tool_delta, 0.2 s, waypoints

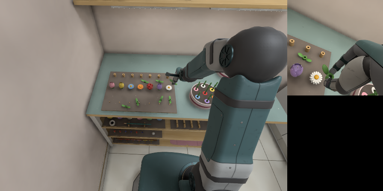R 182 644 552, -20 98 7, 31 -1 95, 5, tips 15 31 124, 16 57 126, 6 44 72. Camera 790, 0 82 57, 100 0 0

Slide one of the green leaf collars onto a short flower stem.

R444497482498500512497t500502500i500498499m500500500
